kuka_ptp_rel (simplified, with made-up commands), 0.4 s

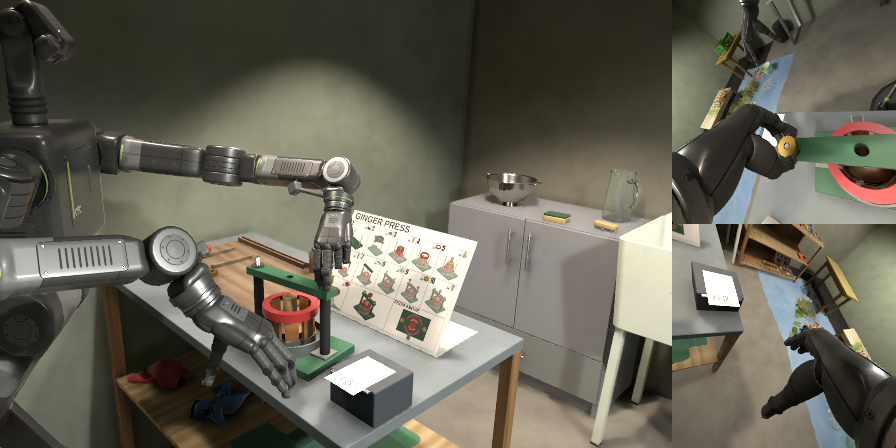R joints 66 89 -76 123 -126 57 -125, 402 -405 989, 0 0 -100, 99 -17 0, 96, tips 15 -12 123, 21 106 124, 4 106 125, -13 107 122, -28 104 102. L joints 83 -1 -76 34 109 -80 -76, 556 -58 1006, 0 0 -100, 29 96 0, 25, tips 15 -26 124, 23 -67 126, 6 -65 124, -10 -43 56, -22 -42 51. Torso joints 359. Base. Camera 435 -1117 1434, 13 95 -28, 99 -13 1

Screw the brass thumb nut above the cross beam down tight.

L: PTP_REL {A1 0.02, A2 -0.01, A3 0.00, A4 0.10, A5 -0.01, A6 0.02, A7 0.11}
L: GRIP(12.5)
L: SET_thumb({thumb_x -3.4, thumb_y 17.9, thumb_z 4.3})
L: SET_index({index_x 1.4, index_y -12.6, index_z 3.1})
L: SET_middle({middle_x 0.1, middle_y -8.3, middle_z 2.9})
